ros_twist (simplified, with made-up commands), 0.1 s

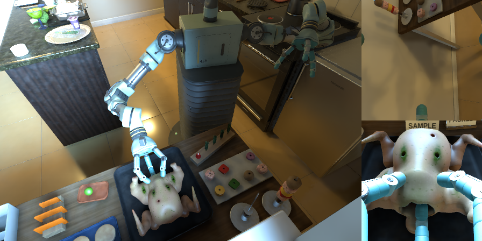R 644 -337 77, 86 25 -44, 3 -89 -45, 45, tips 0 -31 147, 26 15 146, -26 15 147. L 360 280 264, 68 -44 -58, -71 -61 -36, 142, tips 0 82 147, 71 -41 147, -71 -41 147. Base. Camera 1000 -273 739, -67 7 -74, 15 99 -4

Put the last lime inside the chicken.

right_twist: {linear: {x: 0.034, y: 0.013, z: 0.002}, angular: {x: 0.00, y: 0.00, z: 0.00}}
right_gripper: {position: 0.046}
right_thumb: {thumb_x: 0.000, thumb_y: 0.000, thumb_z: 0.000}
right_index: {index_x: 0.000, index_y: 0.000, index_z: 0.000}
right_middle: {middle_x: 0.000, middle_y: 0.000, middle_z: 0.000}
left_twist: {linear: {x: 0.000, y: 0.000, z: 0.000}, angular: {x: 0.00, y: 0.00, z: 0.00}}
left_gripper: {position: 0.142}
left_thumb: {thumb_x: 0.000, thumb_y: 0.000, thumb_z: 0.000}
left_index: {index_x: 0.000, index_y: 0.000, index_z: 0.000}
left_middle: {middle_x: 0.000, middle_y: 0.000, middle_z: 0.000}
cmd_vel: {linear: {x: 0.000, y: 0.000}, angular: {z: 0.00}}
